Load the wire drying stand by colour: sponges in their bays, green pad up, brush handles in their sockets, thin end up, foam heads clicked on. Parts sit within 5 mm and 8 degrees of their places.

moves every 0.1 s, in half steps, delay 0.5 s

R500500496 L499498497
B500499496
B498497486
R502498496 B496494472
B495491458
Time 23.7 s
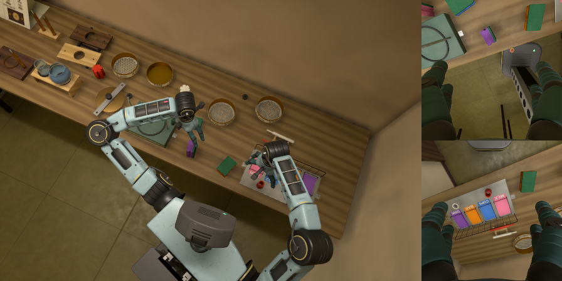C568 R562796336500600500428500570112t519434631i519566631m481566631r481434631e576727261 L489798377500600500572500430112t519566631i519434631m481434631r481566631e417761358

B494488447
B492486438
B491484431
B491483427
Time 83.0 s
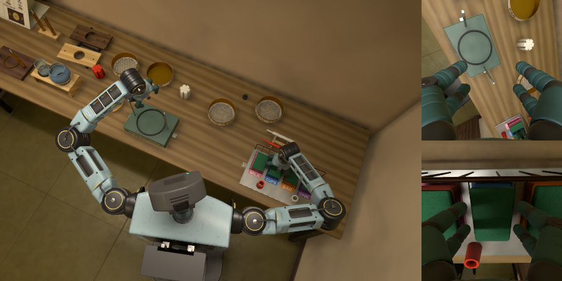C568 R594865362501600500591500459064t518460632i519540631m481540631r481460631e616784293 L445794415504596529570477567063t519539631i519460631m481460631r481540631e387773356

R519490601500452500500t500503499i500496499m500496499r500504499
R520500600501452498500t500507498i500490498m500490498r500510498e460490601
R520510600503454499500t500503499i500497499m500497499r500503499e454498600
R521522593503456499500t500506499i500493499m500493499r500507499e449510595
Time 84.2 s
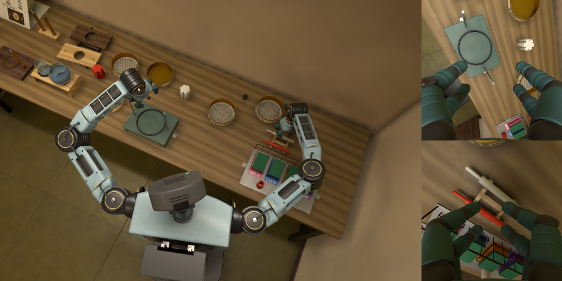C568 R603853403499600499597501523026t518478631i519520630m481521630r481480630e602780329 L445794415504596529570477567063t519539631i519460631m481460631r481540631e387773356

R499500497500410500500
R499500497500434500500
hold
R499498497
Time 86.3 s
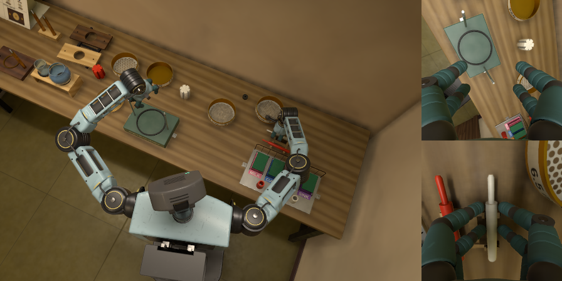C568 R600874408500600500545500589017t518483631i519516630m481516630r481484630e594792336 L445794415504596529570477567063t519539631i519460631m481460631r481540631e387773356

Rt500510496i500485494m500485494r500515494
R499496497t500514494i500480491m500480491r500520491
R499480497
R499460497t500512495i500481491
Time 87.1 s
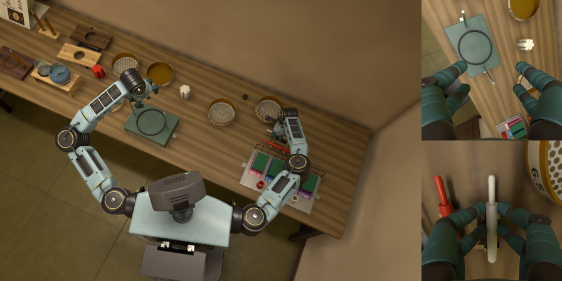C568 R600874408500600500545500589011t518487631i519514631m481514631r481487631e594792336 L445794415504596529570477567063t519539631i519460631m481460631r481540631e387773356

hold
hold
hold
hold
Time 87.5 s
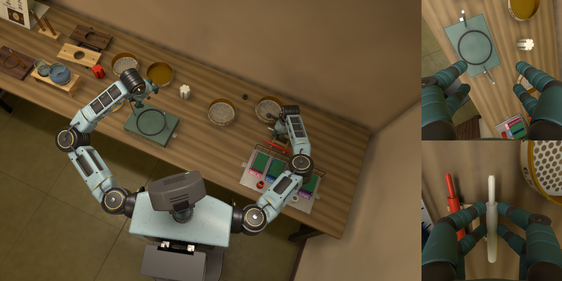C568 R600866408500600500545500589010t518487631i519514631m481513631r481487631e596788334 L445794415504596529570477567063t519539631i519460631m481460631r481540631e387773356

R499480497
R495462497501500503500e503478499
R479438497506500507500
R458422496508500515500
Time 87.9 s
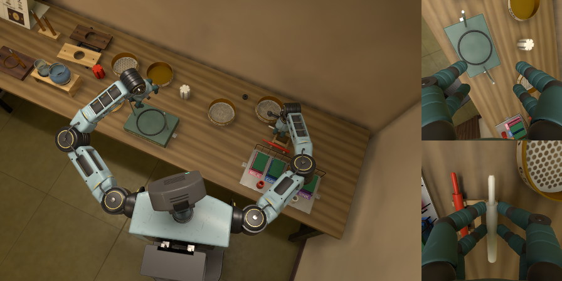C568 R600862408500600500545500589010t518487631i519514631m481513631r481487631e597786334 L445794415504596529570477567063t519539631i519460631m481460631r481540631e387773356

R429418496514502522500
R405424496519504531500
R387436496523504537500
R379448495524504540500
R375460495525504542500
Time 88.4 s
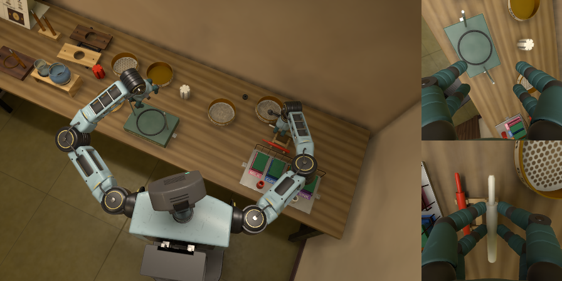C568 R600859408500600500545500589010t518487631i519514631m481513631r481487631e598783333 L445794415504596529570477567063t519539631i519460631m481460631r481540631e387773356

R375468495525504542500
R375474495526504543500
R374478497526504543500e510514483
R374482497526504543500e508516488
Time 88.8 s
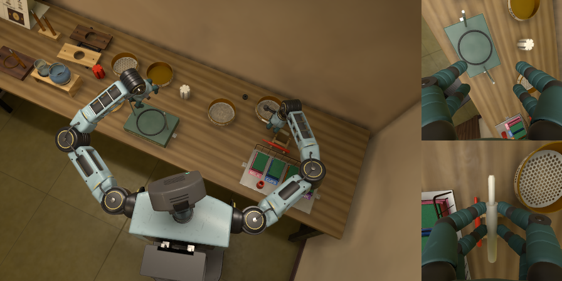C568 R585845408485598511547498588010t518487631i519514631m481513631r481487631e603779327 L445794415504596529570477567063t519539631i519460631m481460631r481540631e387773356

R374484497526504543500e503518493
R373488494526504543500e501522498
R372488496526504543500
R372488496526504543500
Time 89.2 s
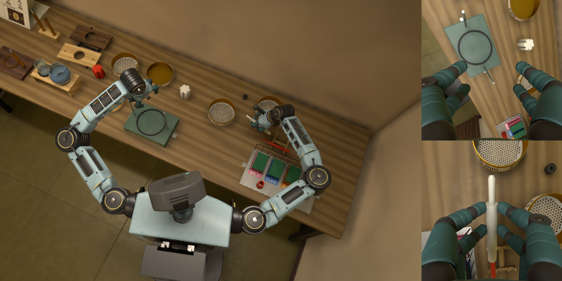C568 R565839408464590525549496587010t518487631i519514631m481513631r481487631e607781321 L445794415504596529570477567063t519539631i519460631m481460631r481540631e387773356

R372488496526504543500
R372490496526504543500
R372490496526504543500
R372492496527504541500
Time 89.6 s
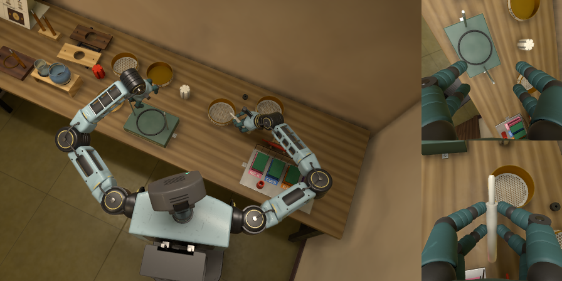C568 R543837408445575538552495585010t518487631i519513631m481513631r481487631e608783319 L445794415504596529570477567063t519539631i519460631m481460631r481540631e387773356

R370490495527504541500
R369490492527504541500
R375492495525504540500
R383494496524504538500
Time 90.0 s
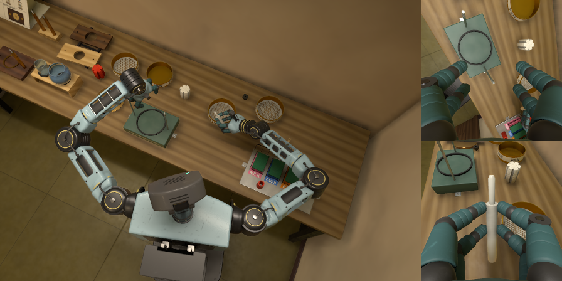C568 R522834408431554548555496583010t518487631i519513631m481513631r481487631e606788322 L445794415504596529570477567063t519539631i519460631m481460631r481540631e387773356

R396494496522504534500
R416494496518504528500
R440496496512504521500
R464496497508502512500
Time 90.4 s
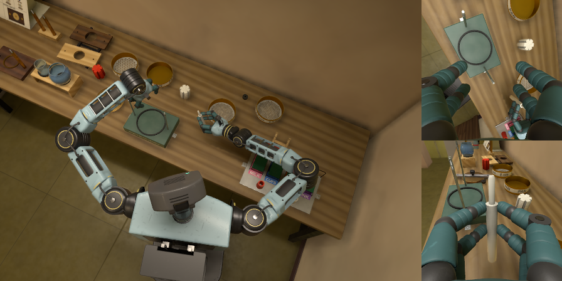C568 R501832408422529556558497582010t518487631i519513631m481513631r481487631e599787332 L445794415504596529570477567063t519539631i519460631m481460631r481540631e387773356

hold
R495498496
hold
hold
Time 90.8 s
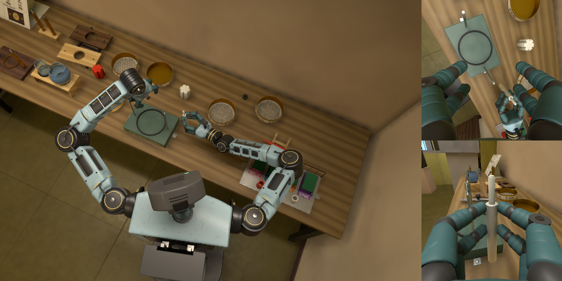C568 R483831408420506560560499580010t518487631i519513631m481513631r481487631e588794341 L444794415504596529570477567063t519539631i519460631m481460631r481540631e387773356

hold
hold
hold
hold
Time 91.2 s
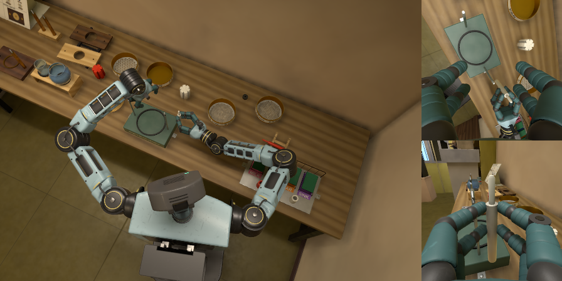C568 R479830408420500560560500580010t518487631i519513631m481513631r481487631e584797343 L444794415504596529570477567063t519539631i519460631m481460631r481540631e387773356

hold
B500500498
B500500492
B500499484
R503500497 B500498475
Re496494505 B499497467
B499496459
B499496451
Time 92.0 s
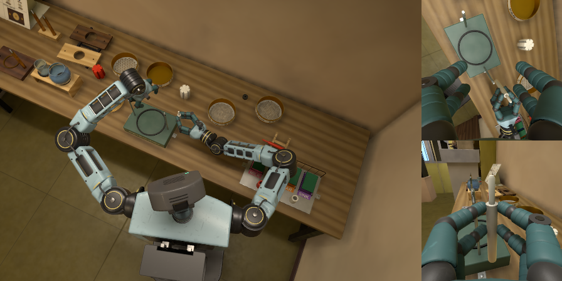C568 R479830408420500560560500580010t518487631i519513631m481513631r481487631e584797343 L445794415504596529570477567063t519539631i519460631m481460631r481540631e388773356

B499496444
B499495438
Rt500511496m500481490r500519491 B499494433
B499494428
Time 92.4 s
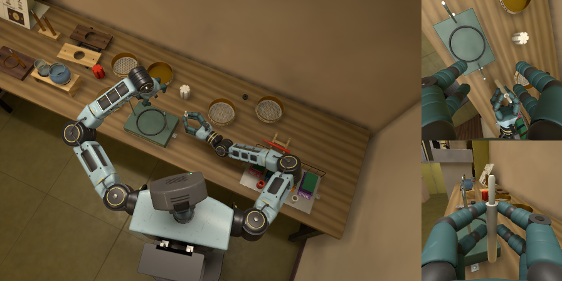C568 R489831408425500566566500575010t518487631i519513631m481513631r481487631e589797335 L455794417506596529575477562063t519539631i519460631m481460631r481540631e394773362

B499494424
B498494421
B498493419
B498493418
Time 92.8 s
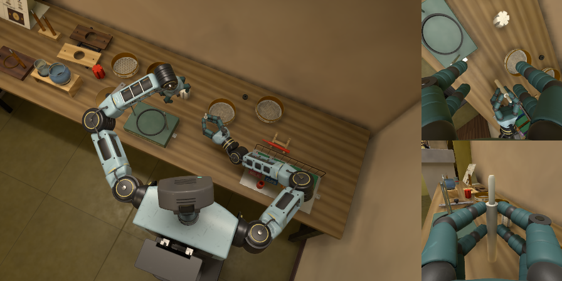C568 R512831405437500577577500563010t518487631i519513631m481513631r481487631e599796317 L480794420511596527584477549063t519539631i519460631m481460631r481540631e411773375

B499493417
B498494417
B498494419
B498494421
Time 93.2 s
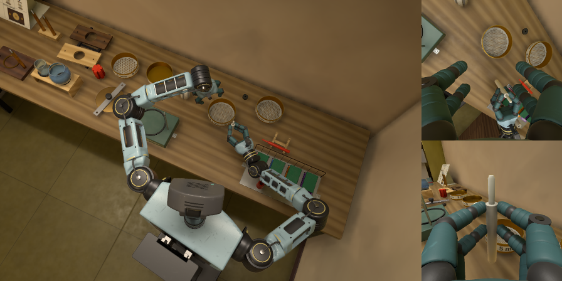C568 R542831395456500590590500544010t518487631i519513631m481513630r481487631e608796290 L515794417516596524593477529063t519539631i519460631m481460631r481540631e437773389

B499494424
B499494428
B499494434
R498498499 B499495439
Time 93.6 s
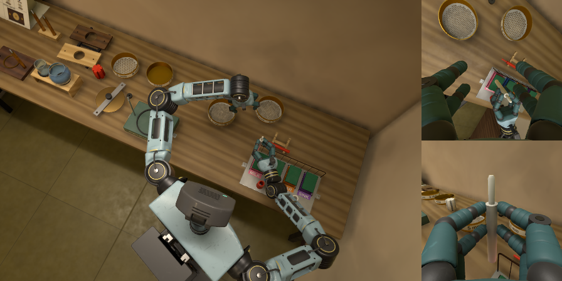C568 R572831376479500598598500521010t518487631i519513631m481513630r481487631e610796258 L551794404522596519597477505063t519539631i519460631m481460631r481540631e469773396

B499496445
B499496452
B499497460
B500498467
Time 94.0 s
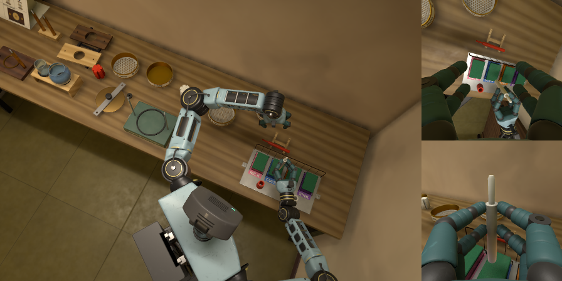C568 R595831352502500600600500498010t518487631i519513631m481513630r481487631e605796229 L581794385526596514596477483063t519539631i519460631m481460631r481540631e499773396

B500498475
B500498484
hold
hold
